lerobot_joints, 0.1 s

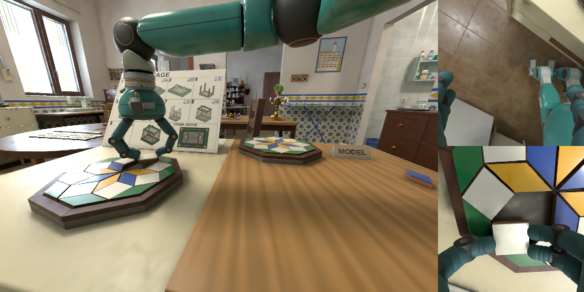R joints 116 33 -80 75 93 -84 -26, 558 15 32, 0 1 -100, -4 100 1, 32, tips 0 -24 130, 12 24 131, -12 24 131. L joints 147 119 -78 131 -53 113 -40, 289 356 268, 0 0 -100, 0 -100 0, 126, tips 0 75 145, 12 -74 147, -12 -74 147. Torso joints 367. Base. Head -19 16. Camera 181 -30 156, 91 -31 -27, -32 -95 0
{"right_j1.pos": 115.9, "right_j2.pos": 33.0, "right_j3.pos": -80.0, "right_j4.pos": 74.8, "right_j5.pos": 92.8, "right_j6.pos": -84.3, "right_j7.pos": -25.7, "right_grip.pos": 25, "right_thumb_x.pos": 0.0, "right_thumb_y.pos": -24.4, "right_thumb_z.pos": 129.7, "right_index_x.pos": 11.5, "right_index_y.pos": 24.4, "right_index_z.pos": 130.8, "right_middle_x.pos": -11.5, "right_middle_y.pos": 24.5, "right_middle_z.pos": 130.6, "left_j1.pos": 146.6, "left_j2.pos": 118.7, "left_j3.pos": -78.2, "left_j4.pos": 130.6, "left_j5.pos": -52.9, "left_j6.pos": 112.7, "left_j7.pos": -40.0, "left_grip.pos": 100, "left_thumb_x.pos": 0.0, "left_thumb_y.pos": 75.1, "left_thumb_z.pos": 145.4, "left_index_x.pos": 11.5, "left_index_y.pos": -74.0, "left_index_z.pos": 146.6, "left_middle_x.pos": -11.5, "left_middle_y.pos": -74.0, "left_middle_z.pos": 146.6, "t1.pos": 366.8, "forward.pos": 0.0, "left.pos": 0.0, "turn_left.pos": 0.0, "pan.pos": -18.6, "tilt.pos": 15.9}

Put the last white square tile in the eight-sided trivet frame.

{"right_j1.pos": 115.3, "right_j2.pos": 33.0, "right_j3.pos": -80.2, "right_j4.pos": 74.8, "right_j5.pos": 92.4, "right_j6.pos": -83.9, "right_j7.pos": -25.8, "right_grip.pos": 13, "right_thumb_x.pos": 0.0, "right_thumb_y.pos": -19.4, "right_thumb_z.pos": 127.7, "right_index_x.pos": 11.5, "right_index_y.pos": 20.4, "right_index_z.pos": 129.6, "right_middle_x.pos": -11.5, "right_middle_y.pos": 19.6, "right_middle_z.pos": 128.6, "left_j1.pos": 146.6, "left_j2.pos": 118.7, "left_j3.pos": -78.2, "left_j4.pos": 130.7, "left_j5.pos": -52.9, "left_j6.pos": 112.7, "left_j7.pos": -39.9, "left_grip.pos": 100, "left_thumb_x.pos": 0.0, "left_thumb_y.pos": 75.1, "left_thumb_z.pos": 145.4, "left_index_x.pos": 11.5, "left_index_y.pos": -74.0, "left_index_z.pos": 146.6, "left_middle_x.pos": -11.5, "left_middle_y.pos": -74.0, "left_middle_z.pos": 146.6, "t1.pos": 366.8, "forward.pos": 0.0, "left.pos": 0.0, "turn_left.pos": 0.0, "pan.pos": -18.5, "tilt.pos": 15.9}
